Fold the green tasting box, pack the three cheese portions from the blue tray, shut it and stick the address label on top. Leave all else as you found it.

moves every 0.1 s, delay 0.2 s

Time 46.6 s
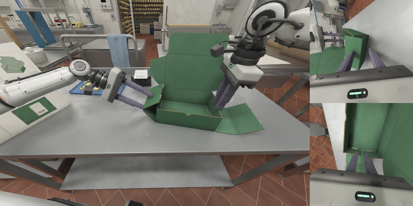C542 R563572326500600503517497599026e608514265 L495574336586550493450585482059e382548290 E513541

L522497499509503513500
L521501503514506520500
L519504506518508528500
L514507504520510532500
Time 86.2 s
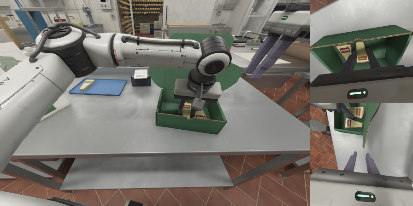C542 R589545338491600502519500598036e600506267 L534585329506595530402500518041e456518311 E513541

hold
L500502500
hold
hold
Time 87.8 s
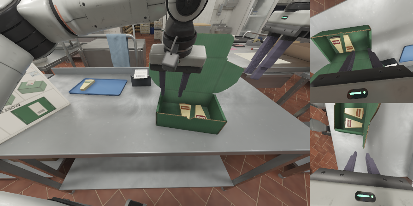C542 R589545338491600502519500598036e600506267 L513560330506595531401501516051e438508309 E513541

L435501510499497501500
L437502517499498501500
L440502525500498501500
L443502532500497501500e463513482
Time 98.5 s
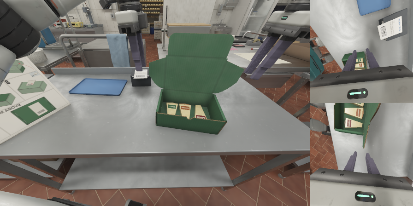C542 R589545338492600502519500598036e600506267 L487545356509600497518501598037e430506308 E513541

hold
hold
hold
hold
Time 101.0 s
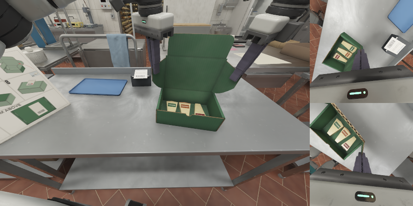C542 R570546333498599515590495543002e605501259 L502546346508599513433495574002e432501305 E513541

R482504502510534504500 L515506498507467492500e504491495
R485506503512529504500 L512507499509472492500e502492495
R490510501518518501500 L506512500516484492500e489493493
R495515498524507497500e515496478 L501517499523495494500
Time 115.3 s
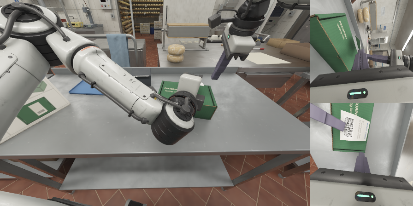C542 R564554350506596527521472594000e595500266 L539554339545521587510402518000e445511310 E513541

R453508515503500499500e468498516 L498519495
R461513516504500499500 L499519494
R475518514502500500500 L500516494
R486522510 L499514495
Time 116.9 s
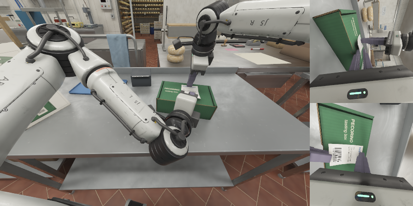C542 R543569359506595530521469593000e581505277 L537564332545521587510402518012e451517312 E513541

R498495490491500501500 L454480504487493505500e448479494
R496499482484500503500 L453480505486493505500
R497507486487500503500 L453483509485493505500
R498510495 L453485512485493505532
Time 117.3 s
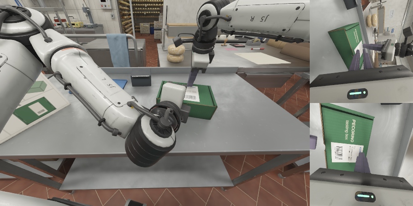C542 R542567356505598521521478595000e577506279 L520557330537537585513407534012e431509309 E513541

R500502499 L453486513485493505500
R499495497499500500500 L452488513485493506500
R496496483494500501500 L452491512485492505500e462500480
R494499470491500502500 L452493507484491504500
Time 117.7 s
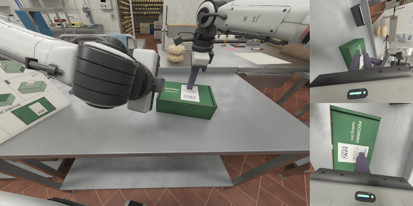C542 R542569354503599513521486597000e576507279 L500550335525558577516419556025e408508302 E513541

R496506477493500502500 L452501497482490500500
R499509492 L453510488479489495500
R499503499499500500500 L455514482479488492500
R499496497 L457513478481488490500
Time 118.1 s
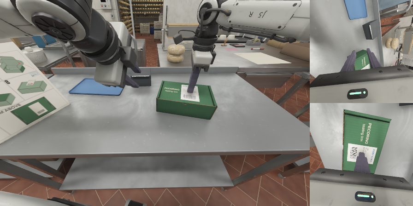C542 R540569345501600505522495598000e579507278 L481548337515575565511433574044e397510295 E513541

R496495484 L457512475482488490500
R494498473e516487488 L460509475484489490500
R496505479 L476505484490494494500
R499510492 L492502495
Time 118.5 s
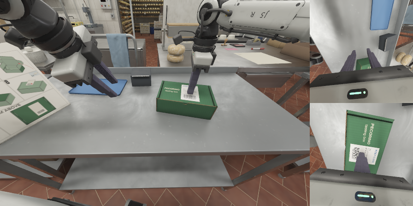C542 R539568342501600504521496598000e581506277 L462554327518588543489458590044e381520284 E513541

R501509500
R501504501
R501496501
R501487501
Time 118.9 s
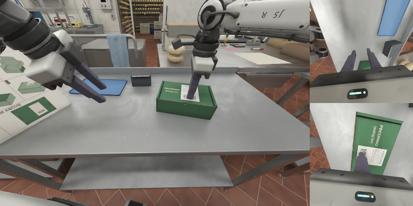C542 R538570337501600504522496598000e584504275 L456555324521591536482467593044e376524279 E513541

R500487500
hold
hold
hold
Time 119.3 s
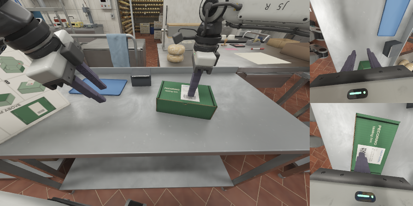C542 R538566336501600504522496598000e583503275 L456555324520591536482467593044e376524279 E513541

hold
hold
hold
L500500499
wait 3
R500498500 L500498500e499496498
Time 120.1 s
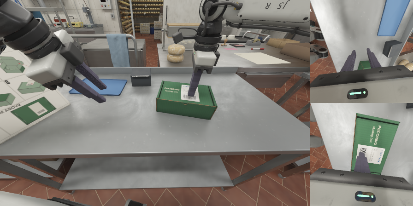C542 R538566336501600504522496598000e583503274 L456555323520591536482467593044e376524279 E513541

R500492500e499491500 L500492500e499490498
R500484500e499483500 L500484500e500484499
R500477500e499479500 L500478500e501479501
R500474500e499478500 L500475500e501478501
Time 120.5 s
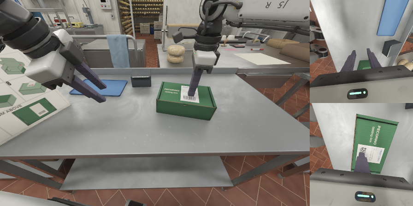C542 R538566336501600504522496598000e583502274 L456555323521591536482467593044e376523279 E513541

R500476500e499479500 L500476500e501478501
R500480500e499480500 L500479500e500480500
R500482500e500481500 L500482500e500481500
R500482500e500481501 L500483500e500481500
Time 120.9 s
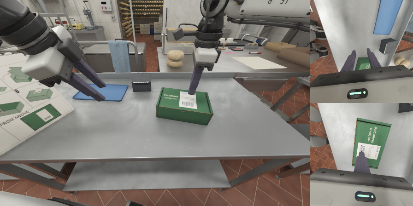C542 R538564336501600504522496598000e583502274 L456553323521591536482467593044e376522279 E513541

R500485500e501482501 L500484500e499482499
R500491500e501486501 L500490500e498486499
hold
hold
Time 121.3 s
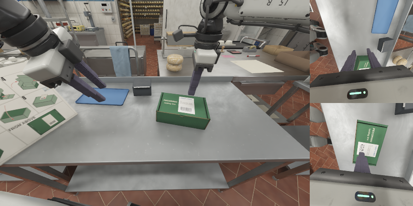C542 R538566337501600504521496598000e583502274 L456555323520591536482467593044e376523279 E513541

hold
hold
hold
R516497491504500499540 L475502491497498497500
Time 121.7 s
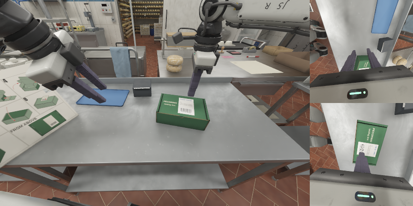C542 R538566336501600504522496598000e583502274 L456555323520591536482467593044e376523278 E513541

R532494482509500498540 L451504481493496494500
R537492476511500498540 L444504472492495491500
R537493477510500498540 L448503468491495490500
R538495478509500498540 L450503465491495490500
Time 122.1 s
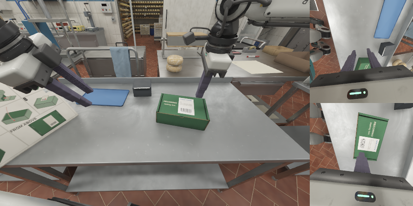C542 R549564330503599515521485597011e597499265 L439557316527592530475476594044e367534263 E513541

R538495477509500498538 L451502461492495489500
R537494477509500498500e534502458 L453502459492494488500
R537493478510500497500 L455504458491494488500e504527448
R538494478510500497500 L455505457492493489500e508514441
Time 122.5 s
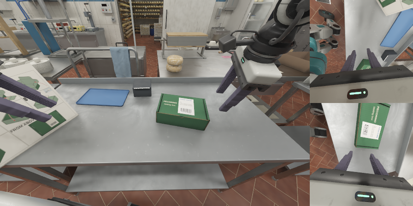C542 R563562321506596528521472594070e610499252 L421558302539589523466491594044e363546245 E513541

R535495479509500498500 L455506456492493489500e512500435
R521497487 L456506456492492488500e516488436
R507499496501501499500 L456508457492491488500e520479439
L455512458492491489500e522470447
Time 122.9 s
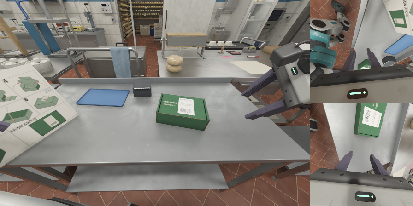C542 R578560312508591542520458588070e623504232 L401560284553583518456509590044e366554219 E513541

L456513458493490490500e520474461
R500500500 L457516459493489491500e517477472
Re500499501 L457521461493489491500e513474481
L457526463492488492500e508475490
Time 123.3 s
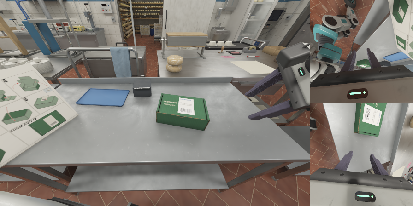C542 R579559312509590542520457588070e624505230 L382564266564575518447526580044e375544196 E513541

L457529466492487493500e500480501
L456534473492487495500e493490510
L456538480493487496500e488495518
L458540489493487498500e483497525
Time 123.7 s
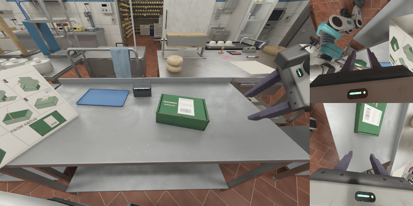C542 R579560312509591541520458588070e624505230 L361578249570568524436543564044e377534193 E513541

L461540497493488500500e481506529
L463540505493489501500e481514533
L465538510494491502500e483520535
L478524509496495502500
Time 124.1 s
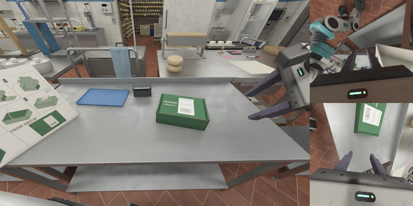C542 R579559312509591541520458588070e624505230 L346592246567568530428550549044e372534201 E513541

L493509506498498502500
hold
L500500501
L499501503
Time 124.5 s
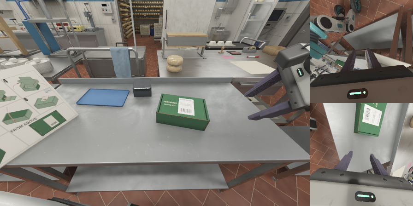C542 R579560312509591541520458588070e625505230 L338600248564570532424550541044e367540211 E513541

L498501513
L497500524
L501500529
L506500527500499500476
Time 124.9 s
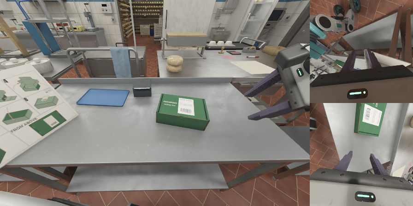C542 R579560312509591541520458588070e624505230 L338600253563571532424550541044e366540214 E513541

L509499522
L508500517
L505500510
hold
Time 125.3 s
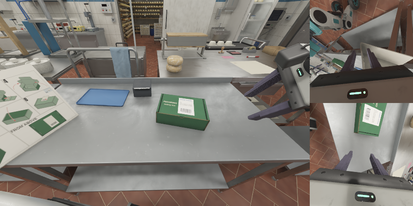C542 R579560312509591541520458588070e624505230 L340600263563571532424550541043e366540214 E513541

hold
L500500499500500500480
hold
hold
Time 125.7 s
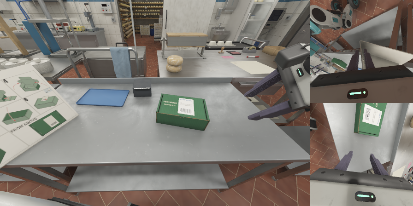C542 R579560312509591541520458588070e624505230 L341600264563571532423550541010e367540213 E513541

L499500501500500500500
hold
hold
L500500499
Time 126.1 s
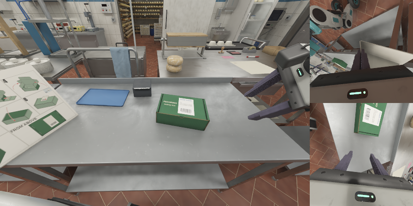C542 R579560312509591541520458588070e625505230 L341600264564570532424550541003e366540214 E513541

L501500496500502500500
L502500493500505500500
L504500491500509500500
L506500491500512500500
L506500494500513500500
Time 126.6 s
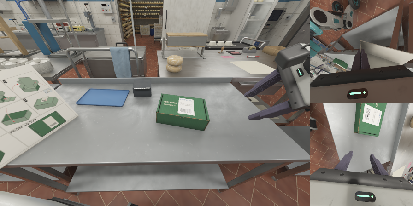C542 R579560312509591541520458588070e625505230 L342600262565570529426550545003e366540215 E513541

L506500498500514500500
L506500505500515500500e495497518
L507500510500515500500e496496521
L508500515501514500500e495497521
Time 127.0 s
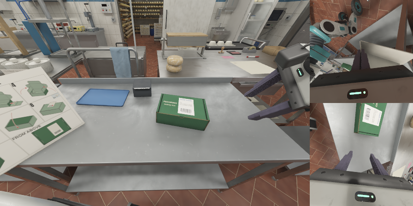C542 R579560312509591541520458588070e625505230 L344600260569570515436550558003e365540221 E513541

L509500519501514500500e496497523
L510500523501514500500e497497524
L512500525501514500500e497498525
L515500527501514499500e499498525
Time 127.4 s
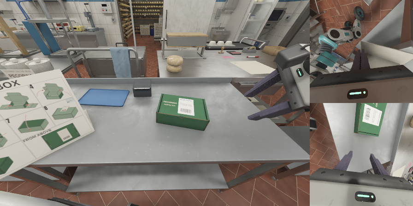C542 R579560312509591541520458588070e625505230 L348600267571571499451550571003e363538231 E513541

L517500529501513499500e499499526
L520500530501513499500
L523500530501512499500
L526500530501512499500
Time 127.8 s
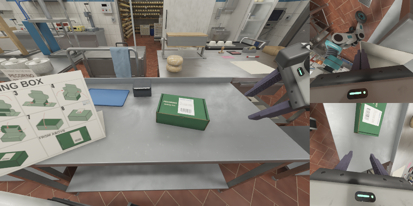C542 R579559312509591541520457588070e624505230 L353600277569571486465550579003e363537239 E513541

L529499529501511499500
L532499527501511499500
L535499524501510499500
L539499520501508498500
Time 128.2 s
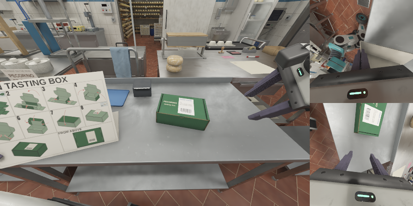C542 R579560312509591541520458588070e624505230 L364600290565571473479550584003e363538248 E513541

L540499516501507498500
L534499510501505498500
L525499505501502498527
L513499502
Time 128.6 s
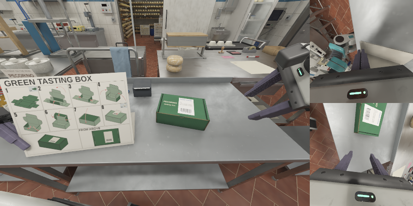C542 R579560312509591541520458588070e624505230 L382600300560571464492550586003e364539253 E513541

hold
L501499500
hold
hold
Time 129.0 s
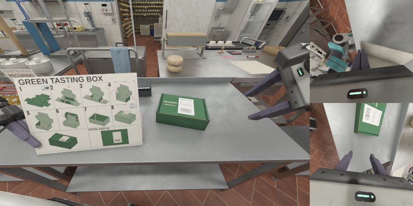C542 R579560312509591541520458588070e624505230 L387600300560571464492550586009e364539253 E513541

L499500500500500499500
hold
L498500500
L490500499
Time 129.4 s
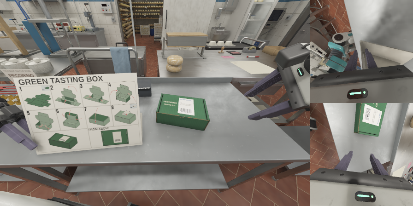C542 R579560312509591541520458588070e624505230 L387600300561571464493550587030e364539253 E513541

L481500498
L476498498
L474494496500501501540
L477489489499500507500
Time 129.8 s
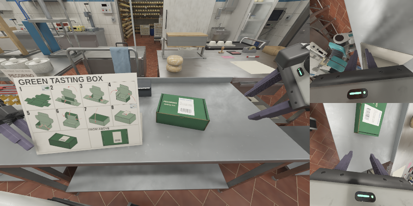C542 R579560312509591541520458588070e624505230 L383600300561570464493550586030e364539254 E513541

Re500500500 L482486480499500513500e496487477
L485484476499500515500e497482470
L485483475499500515500e498482472
L485483476499500515500e500483472
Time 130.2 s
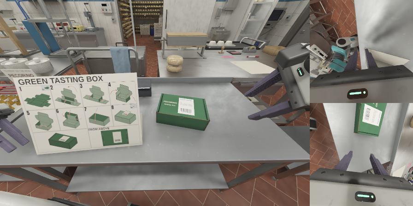C542 R579560312509591541520458588070e625505230 L372594294552577464487549586051e363535247 E513541

L486484478498500514500e501485478
L491490486498500508500e501491489
hold
L500501500500500500500
